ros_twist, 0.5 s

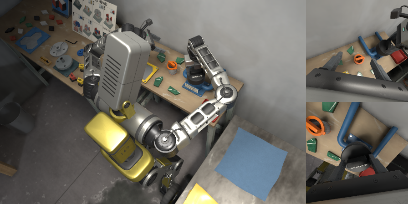R 483 -40 135, 0 0 -100, 73 -69 0, 70. L 465 179 223, 57 -37 -73, -55 -83 0, 85. Base. Camera -141 -501 1171, 29 43 -85, 65 -74 -15

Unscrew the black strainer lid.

right_twist: {linear: {x: 0.000, y: 0.000, z: 0.000}, angular: {x: 0.00, y: 0.00, z: -2.24}}
right_gripper: {position: 0.052}
left_twist: {linear: {x: 0.000, y: 0.000, z: 0.000}, angular: {x: 0.00, y: 0.00, z: 0.00}}
left_gripper: {position: 0.085}
cmd_vel: {linear: {x: 0.000, y: 0.000}, angular: {z: 0.000}}
